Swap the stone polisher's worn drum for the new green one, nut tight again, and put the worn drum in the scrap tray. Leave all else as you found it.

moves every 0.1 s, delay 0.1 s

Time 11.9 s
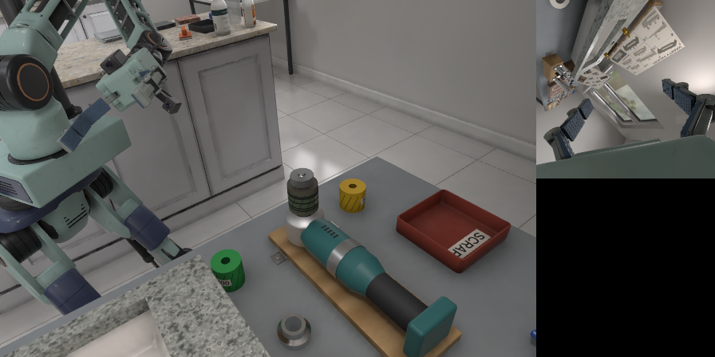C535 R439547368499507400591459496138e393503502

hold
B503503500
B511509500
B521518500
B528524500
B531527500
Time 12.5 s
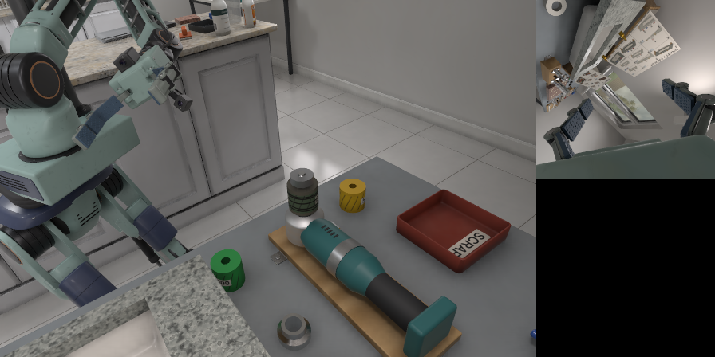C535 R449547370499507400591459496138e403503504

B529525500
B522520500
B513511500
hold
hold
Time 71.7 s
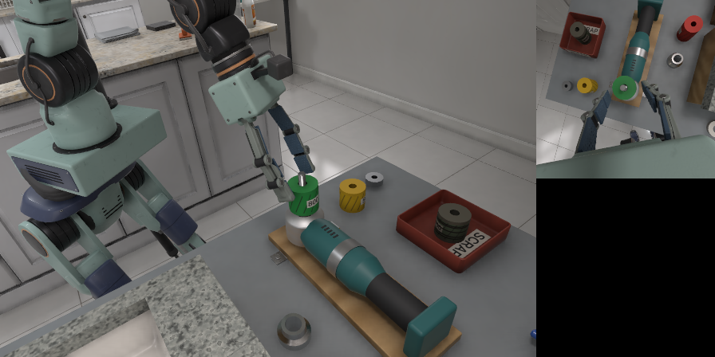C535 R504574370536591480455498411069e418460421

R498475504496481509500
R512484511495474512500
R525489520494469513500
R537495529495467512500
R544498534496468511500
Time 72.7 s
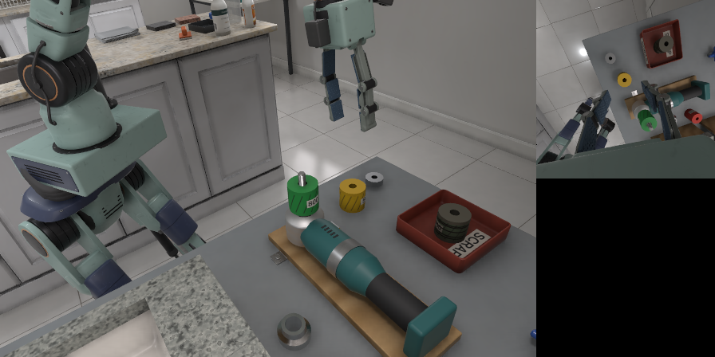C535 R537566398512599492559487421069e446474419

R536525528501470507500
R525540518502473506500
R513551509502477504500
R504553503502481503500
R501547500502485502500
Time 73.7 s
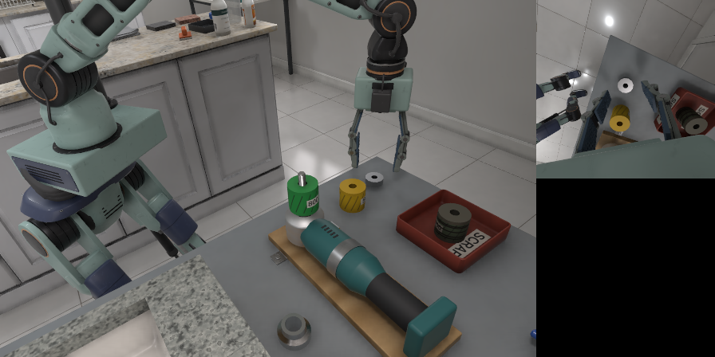C535 R549599407500600500595500468069e467498414

hold
hold
R500511500500500500486
R500522501
R500524501
R500516500
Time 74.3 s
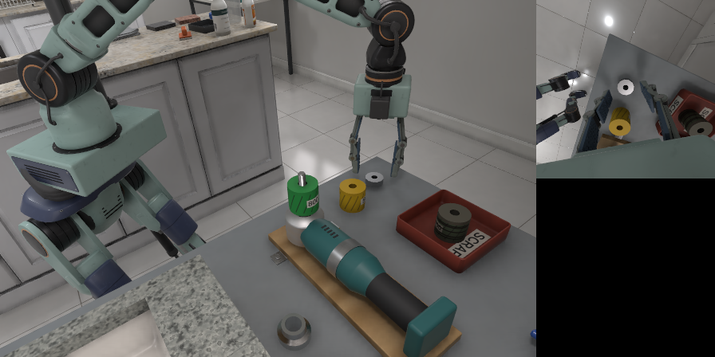C535 R549606407499600500595500468055e469501414

R500508500
R500503500
hold
hold
R500499500500500500460
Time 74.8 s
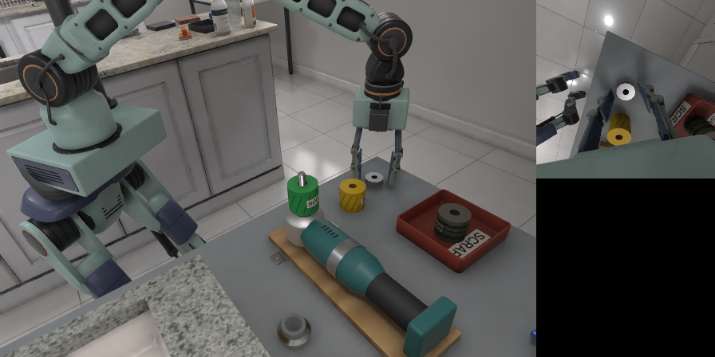C535 R549609407500600500595500468055e469502413

R500500500500500500460
R500500500500500500460
R500500500500500500460
R500500500500500500465
hold
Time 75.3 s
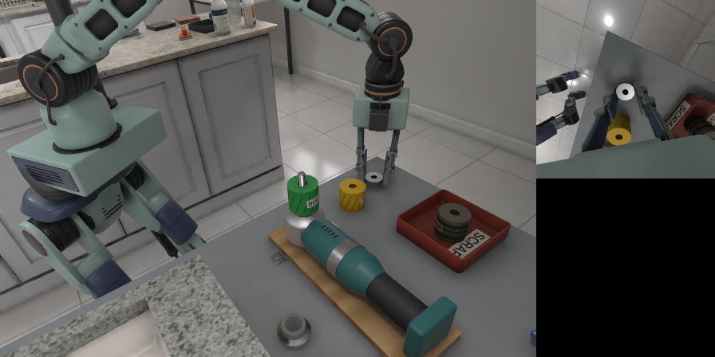C535 R549609407500600500595500468034e469502413

hold
hold
R500498500
R500488500
R499475499500498500500
R492461492500490500500
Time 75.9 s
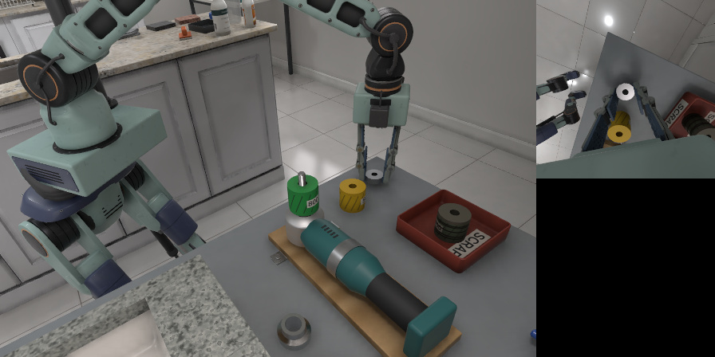C535 R549604407500600500595500469034e468499414

R484452483500481500500
R475450476501474500500
R472451472501470500500
R470453471500467500500e467471488
R469454470500466500500e468474489
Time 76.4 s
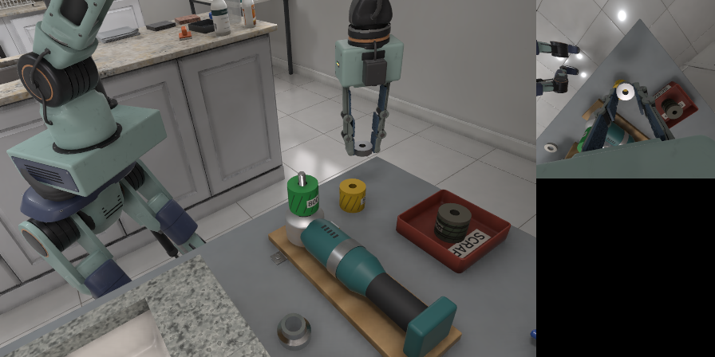C535 R536578394501600500599499517034e452483407

R468456469500464500500
R467460466500463501500
R464472465500461501500
R465485465500461500500
R471499471500467500500
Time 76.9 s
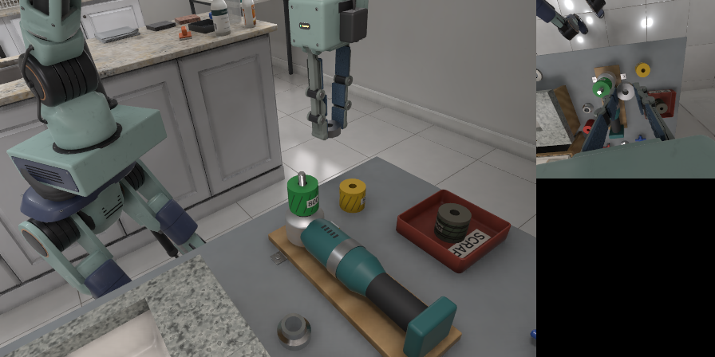C535 R517560376501600500565500576034e434472400

R479508479500476500500
R483513483500480501500e488501483
R487513487500484501500e487506475
R491514491500490500500e489508476
R496510496e493506485
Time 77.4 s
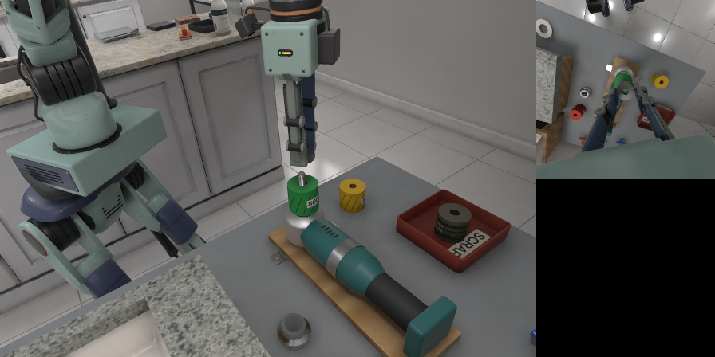C535 R508566367500600500535500594034e427473390

R499504499500499500500e498502494
Re500500499
R500500500
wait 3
R500501500
R501503500
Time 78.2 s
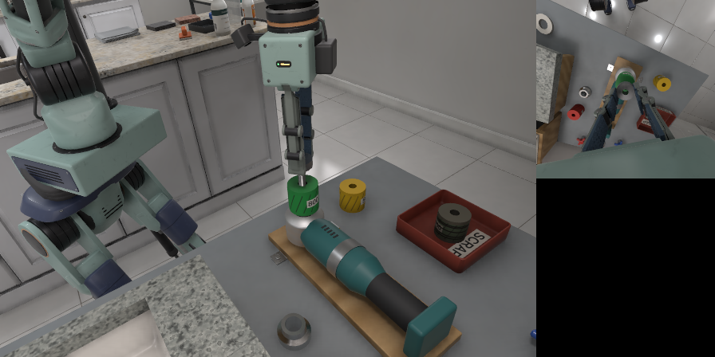C535 R508568367500600500534500594034e426474389

R501505500
R500505500
R500504500
R500504500
R500505500
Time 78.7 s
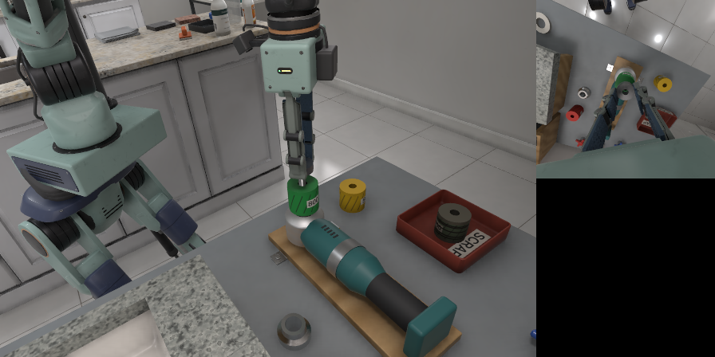C535 R508570367500600500534500594034e427475388

R500505500
R500504500
R500504500
R500504500
R500504500
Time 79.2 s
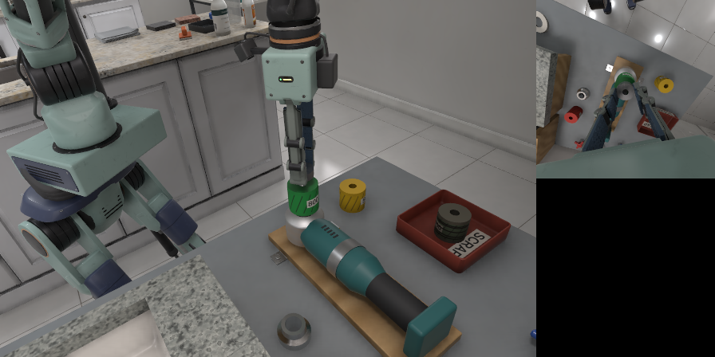C535 R508573367500600500534500594034e428475387

R500503500
R500502500
hold
hold
R500502500500522500500
R500502500500545500500
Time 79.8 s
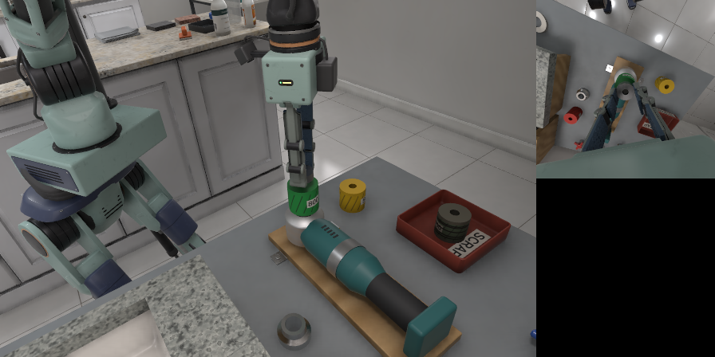C535 R508573367500600500545500589034e428475388

R499502500500555500500
R499502500500556500500
R499502500500557501500
R499502500500556501500
R499502500500556501500
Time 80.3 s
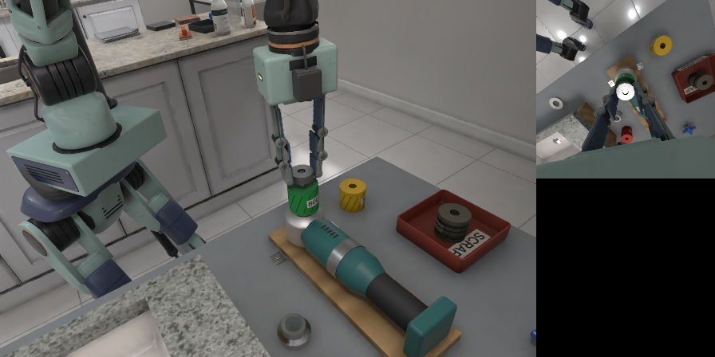C535 R508573367501600500600499508034e430472395

R499502501500556501500
R499503501500556501500
R499503501501556501500
R499503501501556501500
R499503501501556502500
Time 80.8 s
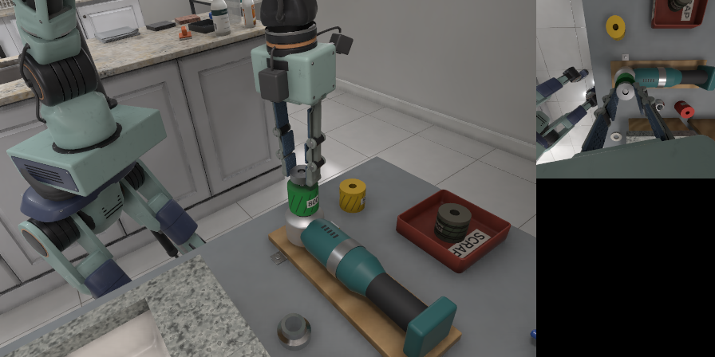C535 R508573367501600499558499419034e433471401

R500503501501557502500
R500503501501556501500
R500503501501556501500
R500503501501555501500
R501503501501556501500
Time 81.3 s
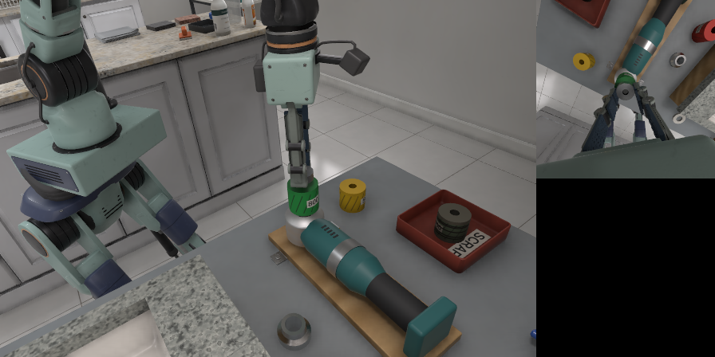C535 R508573367501600499460499408034e436470407

R501503501501556501500
R501503501501556501500
R501503501501557501500
R501503501501557501500
R501503500500557501500
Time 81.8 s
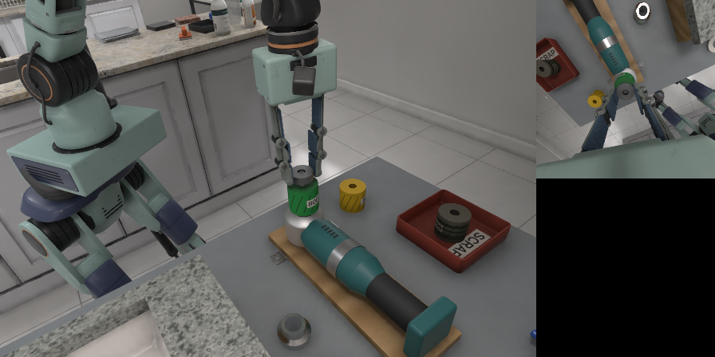C535 R508573368501600500401501487034e439471412

R501503500500556501500
R501503500500556501500
R501503500500556501500
R501503499501556501500
R501503499501557501500
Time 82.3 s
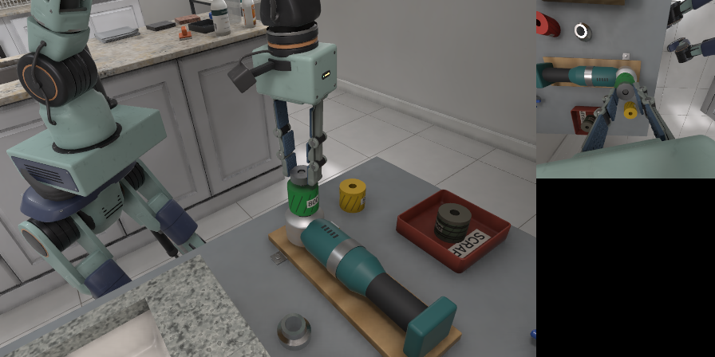C535 R508573368501600500438501579034e442472417

R501503499501556502500
R501503499501556502500
R500503499501556501500
R500503499500556501500
R500503499500552501500
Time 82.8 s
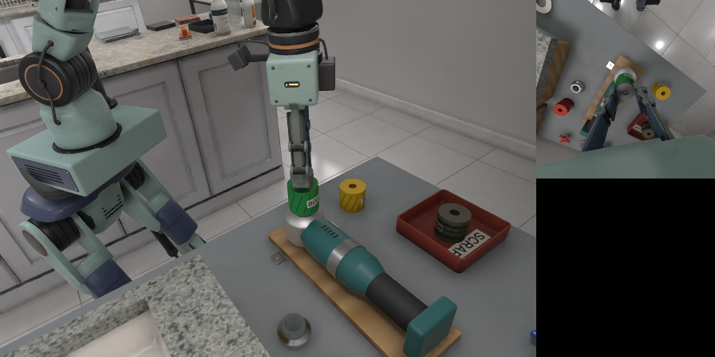C535 R508573367500600500536500593034e446474423

R500503499500533501500
R500503499500513501500
hold
hold
R500503500500496500518
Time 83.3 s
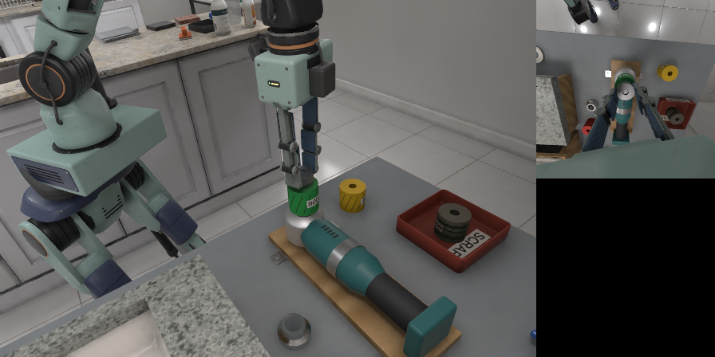C535 R508573367501600500561500579034e447474424

R499503500500488500500
R499502500501471500500
R500500500501455500500
R500499500500447500500
R500499501500445499500
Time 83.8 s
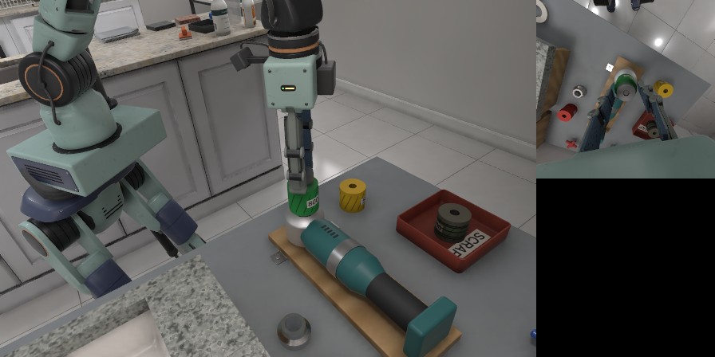C535 R508574367500600500505500600052e445473421

R500499501500444499500
R500500500500445499500
R500500500500444499500
R500500500500445500500
R500500500500445500500
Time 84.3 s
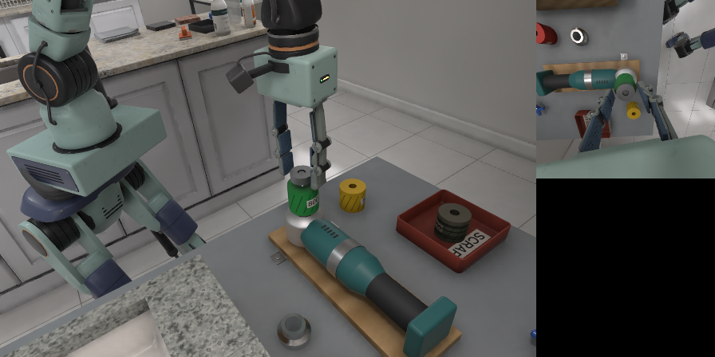C535 R508574367500600500417500555052e441472415

R500500500501444499500
R500500500501445499500
R500500500500445499500
R500500500500445499500
R500500500500445500500
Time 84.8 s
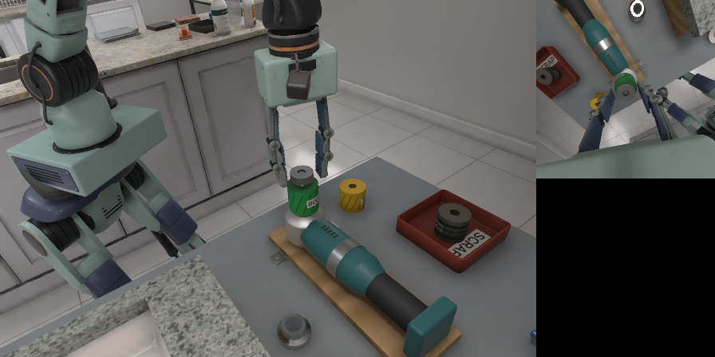C535 R508574368500600500410500456052e438471410

R500500499500445500500
R500500500500444499500
R500500500500444499500
R500500500500445500500
R500500500500445500500
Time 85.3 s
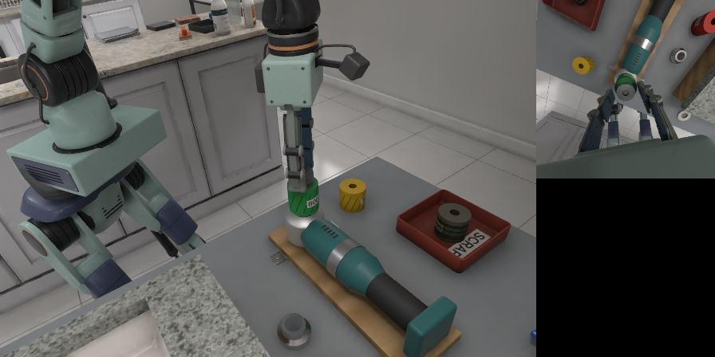C535 R508574367500600500492500400052e436471405

R500500500501445499500
R500500500501445499500
R500500500500445500500
R500500500500445500500
R500500501500444499500
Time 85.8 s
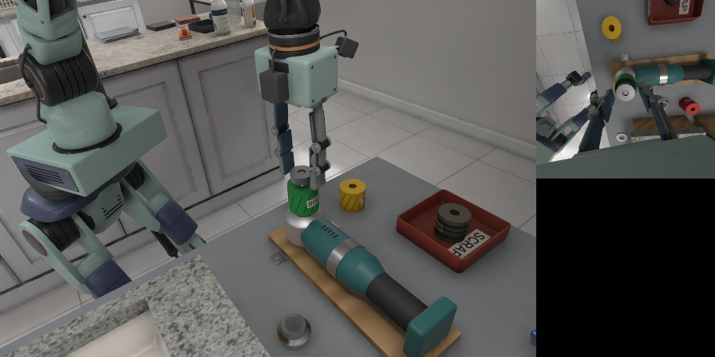C535 R508574367500600500581500442052e433472399

R500500500500444499500
R500500500500445499500
R500500500500445500500
R500500500500445500500
R500500500501445499500
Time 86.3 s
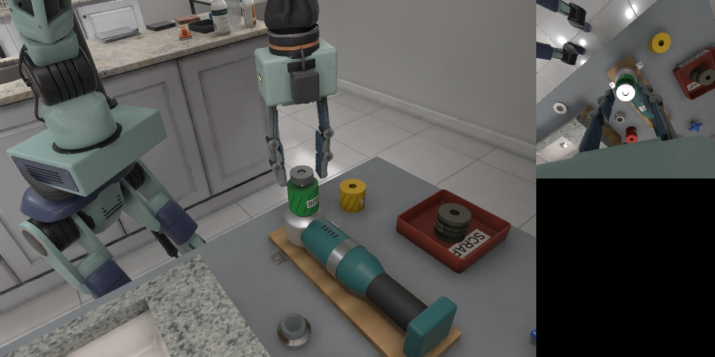C535 R508574367500600500592500540052e430473393

R500500500501449499500
R500500500500467500500
hold
R500500500500498500500
hold
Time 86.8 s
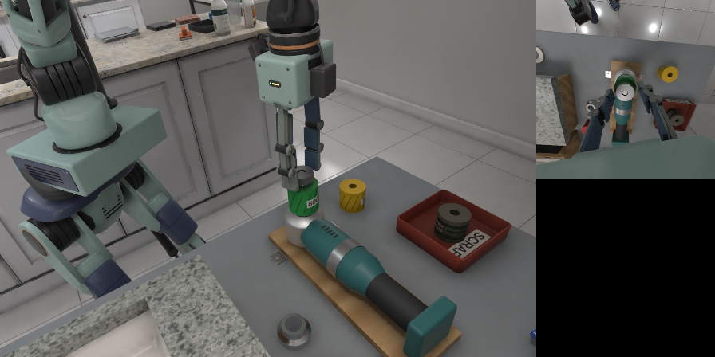C535 R508574367500600500561500579052e429474390

hold
R500500500500501500460
R500500500500504500460
R500500500500523500460
R500501500500544500460
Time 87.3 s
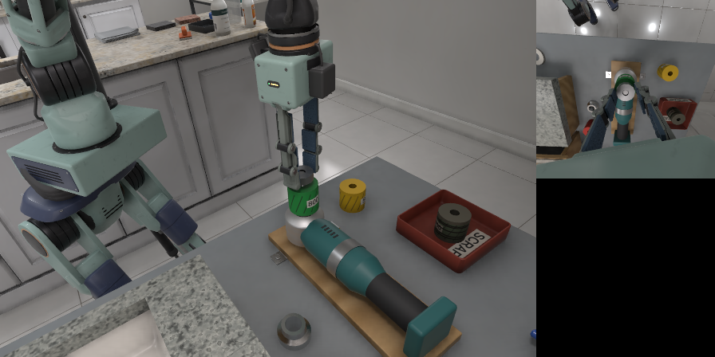C535 R508574367500600500572500570035e429474391

R500501501500554501500
R500501501500556501500
R500501501500556501500
R500501501500556501500
R500501501500556501500
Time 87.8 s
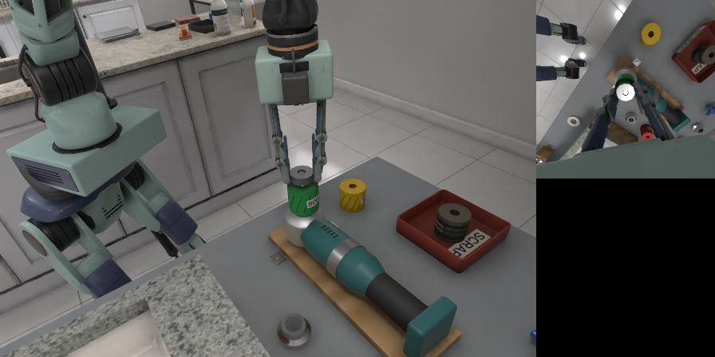C535 R508574367501600500597499474034e431472397

R500501501500556502500
R500501501501556502500
R500501501501557502500
R500501500501556502500
R500501500501556502500
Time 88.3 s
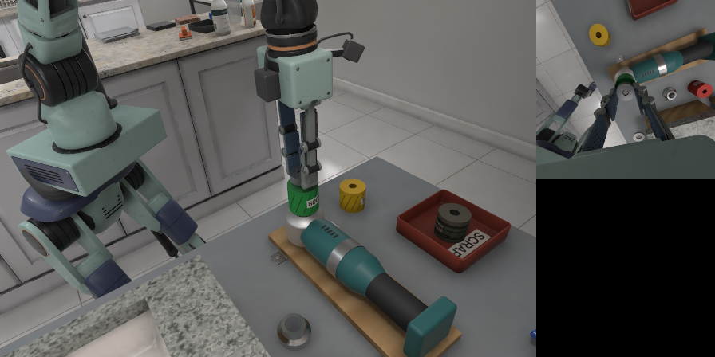C535 R508574367501600499526499403034e434471404

R500501500501556501500
R500501500501557501500
R500501500501556501500
R500501500501556501500
R500501500501556501500
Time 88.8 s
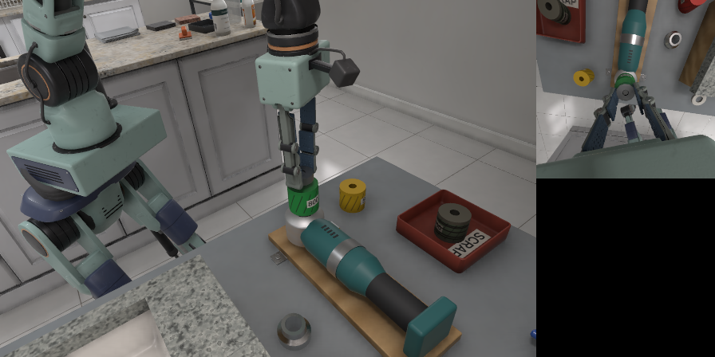C535 R508574367501600500429500429034e437471409

R500501500501556501500
R500501500501556501500
R500501500500556501500
R500501500500557501500
R500501500500556501500
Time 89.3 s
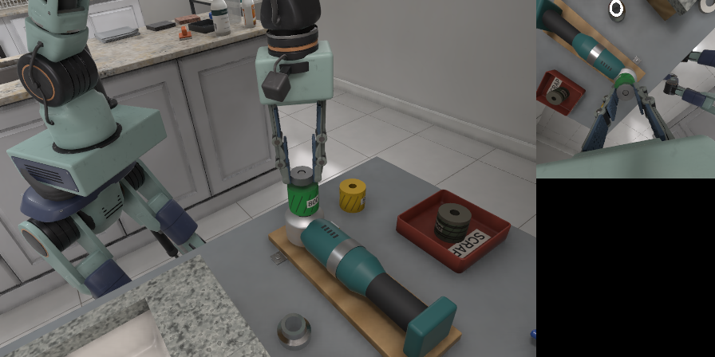C535 R508574367501600500403501526034e440471414

R500501500501556502500
R500502500501556502500
R500502500501556502500
R500501500500556502500
R500501500500556502500
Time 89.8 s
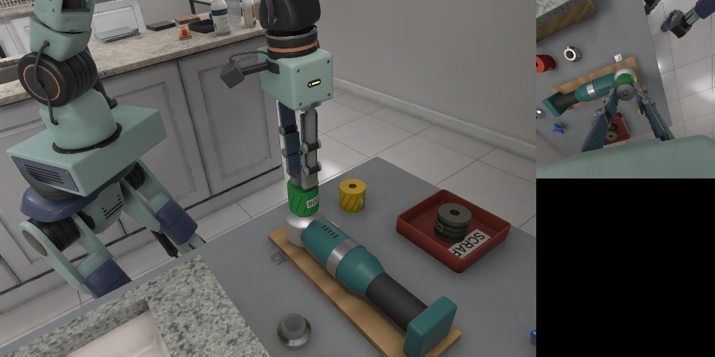C535 R508574367501600500474500596034e444472420

R500501500501557502500
R500502500501556501500
R500502500501553501500
R500501500501533501500
R500501500500512501500
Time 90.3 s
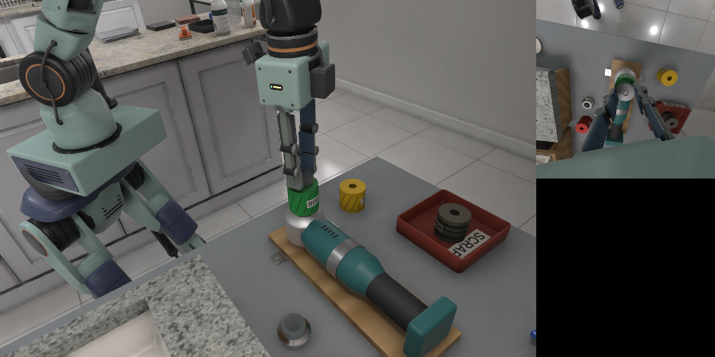C535 R508574367501600500560499580034e448474425

hold
hold
R500501500500495501518
R500501500500488500500
R500501500500470500500
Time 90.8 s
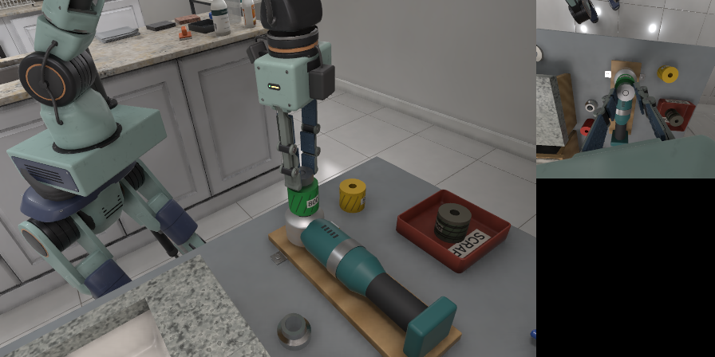C535 R508574368501600500555500583045e447474424

R500500500500454500500
R500500499500446499500
R500499499500445499500
R500499500500445499500
R501500500500445499500
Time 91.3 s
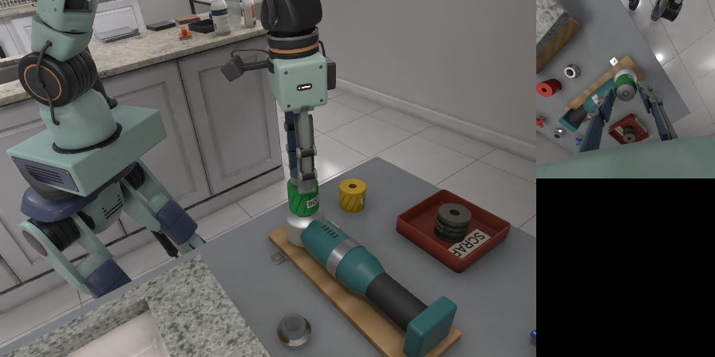C535 R508574367500600500464500593052e444472419

R500500500501445499500
R500499500501444500500
R500500500500444499500
R500500501500445499500
R499500500500446499500
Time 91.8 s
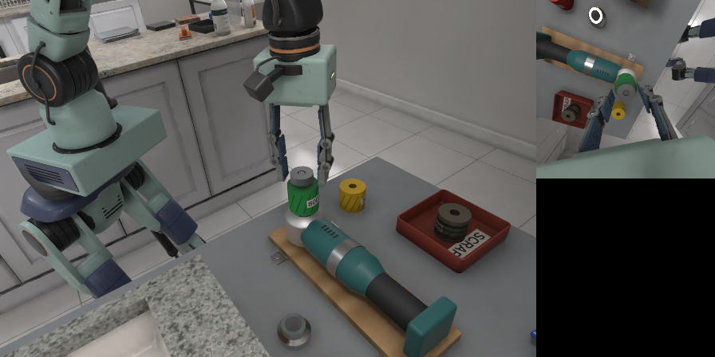C535 R508574367500600500401500516052e440471413

R500500500500445499500
R500500500500445499500
R500500500500444499500
R500500500500445500500
R500500500500445500500
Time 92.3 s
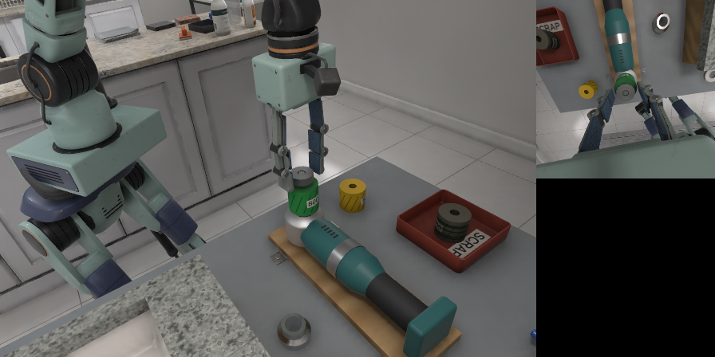C535 R508574367500600500435500424052e437471408

R500500500501444499500
R500500500501445499500
R500500500500445499500
R500500501500445499500
R500500500500444499500
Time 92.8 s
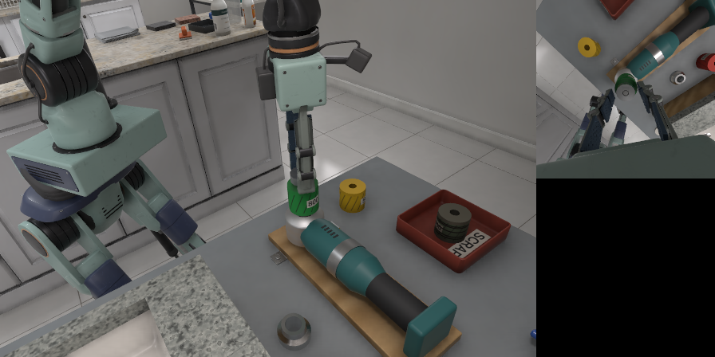C535 R508574367500600500533500405052e435471403

R500500500500445499500
R500500500500444499500
R500500500500445500500
R500500500500445500500
R500500500500445499500
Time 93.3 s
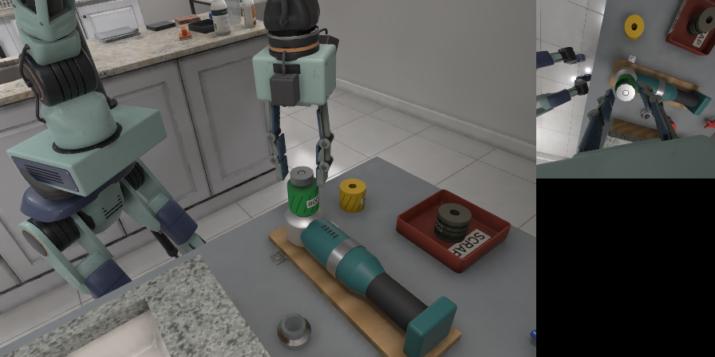C535 R508574367500600500598500480052e432472397

R500500500500445499500
R500500500500444499500
R500500500501445499500
R500500500501449499500
R500500500500469500500
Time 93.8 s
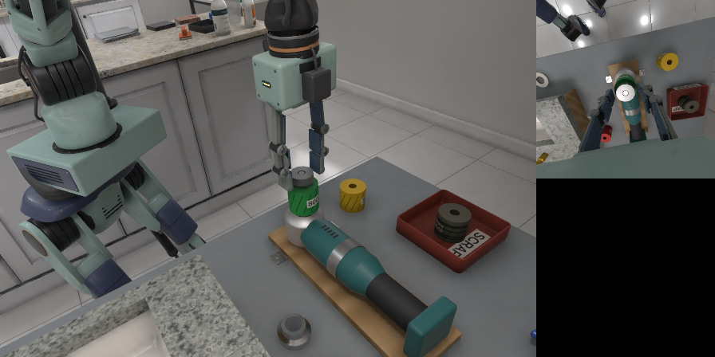C535 R508574367500600501569499572052e429474391

R500500500500489500500
R500500500500498500500
R500500500
R500500500500500500460
R500500500500500500460
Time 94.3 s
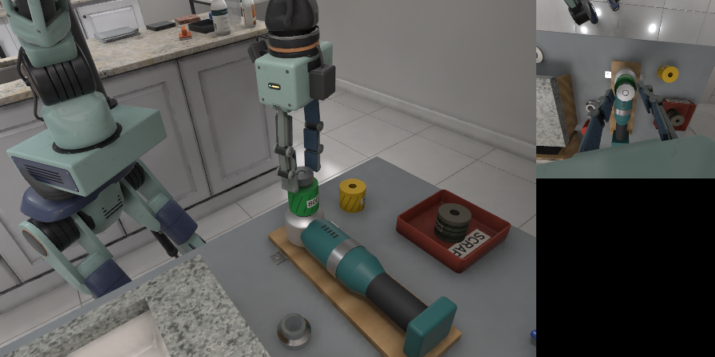C535 R508574367500600500561500579052e429474390

R500500500500500500460
R500500500500500500460
R500500501500500500465
hold
R500500500500504500500
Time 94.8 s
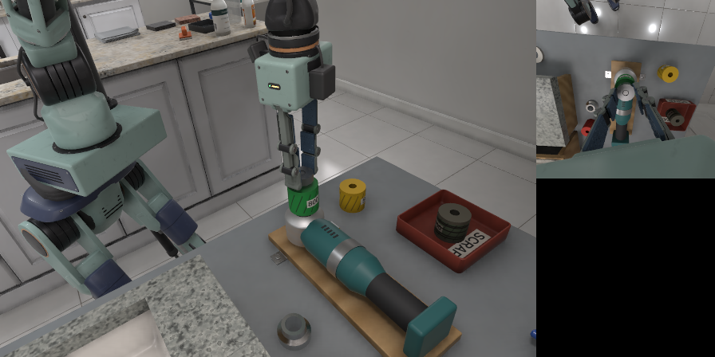C535 R508574367500600500561500579034e429474390

R500500500500523500500
R500500500500543500500
R500500501500553501500
R500500501500554501500
R500500500500554501500
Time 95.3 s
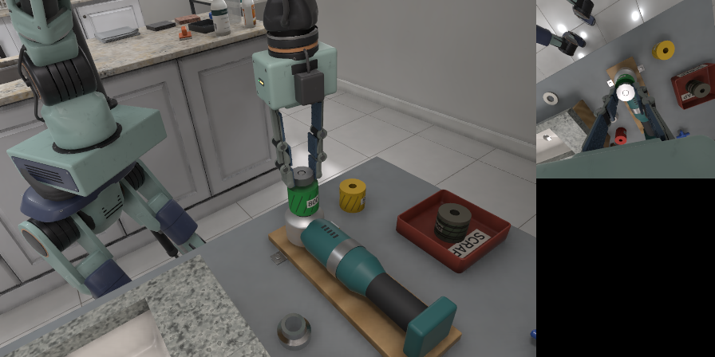C535 R508574367501600500598499517034e430472395

R500500500500554502500
R500500500500554502500
R500501500500553502500
R500501500501554502500
R500501500501554502500
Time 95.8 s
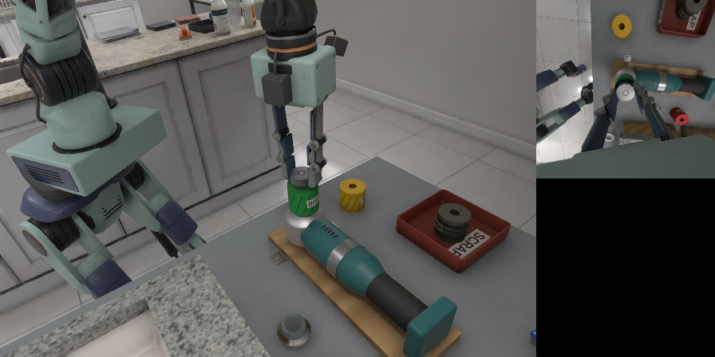C535 R508574367502600500568499426034e433471401

R500501500501555502500
R500501500501555502500
R500501500501555502500
R500501500501554502500
R500501500501554501500
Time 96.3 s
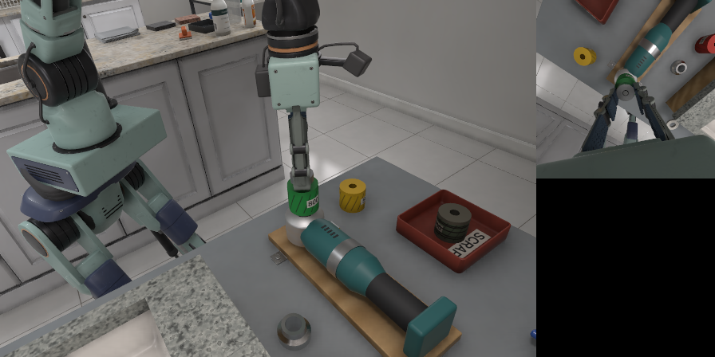C535 R508574367500600499473500404034e436471406

R500501500501555501500
R500501500501555501500
R500501500501554501500
R500501500500554501500
R500501500500555501500
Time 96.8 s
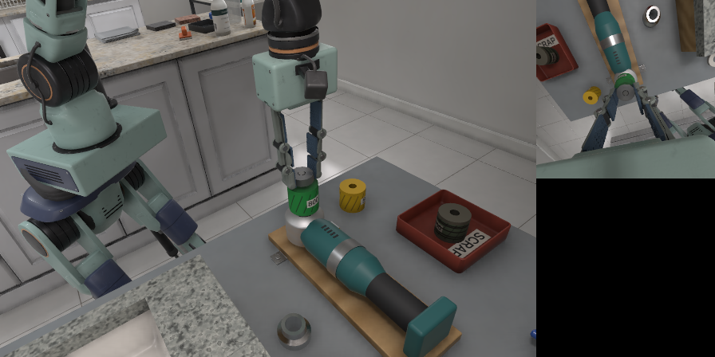C535 R508574367501600500404501472034e439471411

R500501500500554501500
R500501500500554501500
R500501500500554502500
R500501500500554502500
R500501500501554502500
